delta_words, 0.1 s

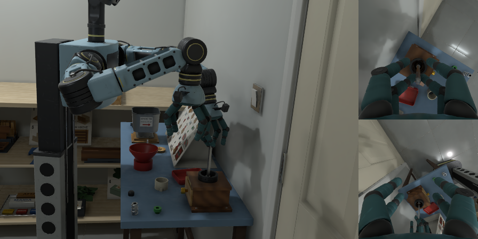R 38 315 1021, 0 100 0, -93 0 37, 62, tips 19 -39 131, 19 39 131, -19 38 131, -19 -39 131. L 146 424 1270, 21 94 -25, -79 0 -62, 30, tips 19 23 131, 19 -23 131, -19 -11 130, -19 11 129. Base. Camera 653, 2 27 96, 100 -6 0

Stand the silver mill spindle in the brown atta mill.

R right 0 close 1t500501500i500499500m500500500r500500500 L down 7 open 1t500501499i500500500m500513494r500488494 B500500500
